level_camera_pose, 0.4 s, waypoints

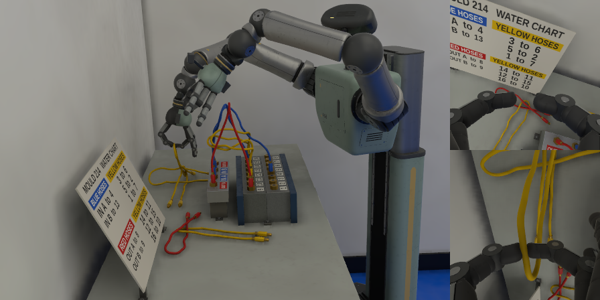R -212 552 1835, -24 97 -6, 97 24 -2, 1, tips 0 -11 128, 23 78 145, 0 8 129, -23 78 145. L -127 325 1448, -71 70 -7, -21 -11 97, 17, tips 0 18 129, 23 -102 129, 0 -16 131, -23 -101 131. Base. Camera 726, -2 30 95, 100 5 0
R447638709476597494597524498001t500500500i500500500m500500500r500500500 L468581612429570493479489597017t500500500i500500500m500500500r500500500 B500500500

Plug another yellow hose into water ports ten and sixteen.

R448608705461592491592539497001t500517488m500473479 L468581612430571492479490597017i500499500r500498498
